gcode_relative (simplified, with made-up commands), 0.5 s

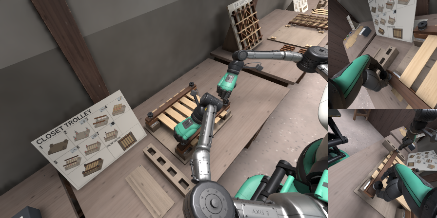R 527 -106 149, 0 0 -100, -17 99 0, 21, tips 15 22 124, 15 73 125, 6 43 74, -10 40 66, -21 39 60. L 531 232 150, -1 0 -100, -42 -91 1, 13, tips 15 -27 124, 15 -67 125, 6 -45 63, -10 -43 56, -22 -42 51. Base. Camera 277 510 758, 54 -41 -73, -69 -72 -10

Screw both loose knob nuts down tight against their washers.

T1 G91 G1 X0.3 Y0.2 Z-11.3 A0.0 B0.0 C0.0 S22.6
T2 G91 G1 X0.1 Y-0.6 Z-10.9 A0.0 B0.0 C0.0 S0.0
